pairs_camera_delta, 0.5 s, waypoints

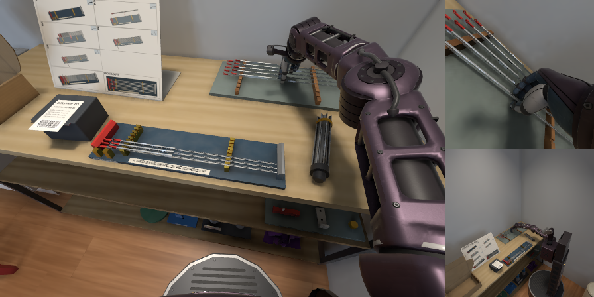R 213 -248 653, 0 61 79, 21 -77 60, 14, tips 13 26 104, 20 53 106, 5 51 105, -8 34 55, -18 33 50. Base. Head 2 52. Camera 1146, 0 -62 -79

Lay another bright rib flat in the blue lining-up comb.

position x=+0 y=+1 z=+1 rotation rx=-0.2 ry=+0.3 rz=+0.4 grip=-14 thumb thumb_x=+0 thumb_y=+8 thumb_z=+0 index index_x=+0 index_y=-11 index_z=+0 middle middle_x=+0 middle_y=-10 middle_z=+0 ring ring_x=+0 ring_y=+0 ring_z=+0 little little_x=+0 little_y=+0 little_z=+0 | base forward=+0 left=+0 turn_left=+0.0
